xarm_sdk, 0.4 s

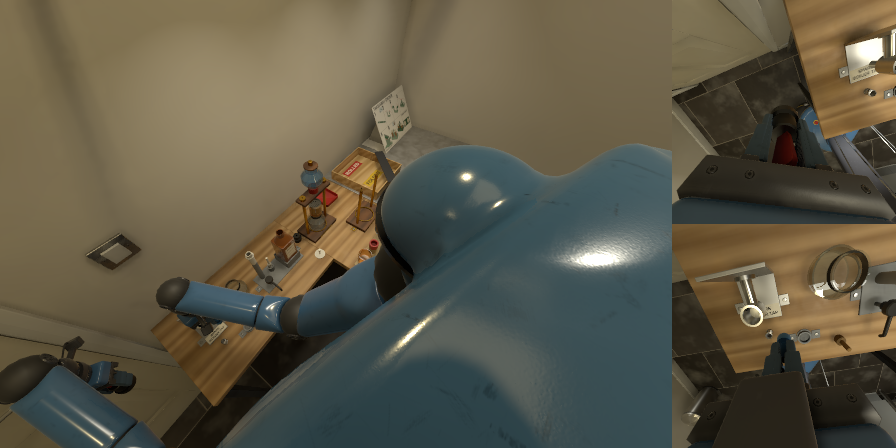R 514 54 144, 0 0 -100, 9 -100 0, 8. L 536 308 178, -1 0 -100, -44 -90 0, 33. Base. Camera 80 -56 914, 40 -46 -79, -75 -66 0
right.set_servo_cartesian([513.7, 54.0, 144.1, 179.8, 0.0, 5.3])
right.set_gripper_position(76)
left.set_servo_cartesian([535.8, 307.8, 178.3, 179.9, 0.3, -25.9])
left.set_gripper_position(296)
base.move(0.0, 0.0, 0.0)

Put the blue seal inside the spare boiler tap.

right.set_servo_cartesian([555.6, 97.8, 163.1, 179.9, 0.0, 5.3])
right.set_gripper_position(0)
left.set_servo_cartesian([535.7, 307.8, 178.7, 179.9, 0.3, -25.9])
left.set_gripper_position(181)
base.move(0.1, -0.1, 0.0)
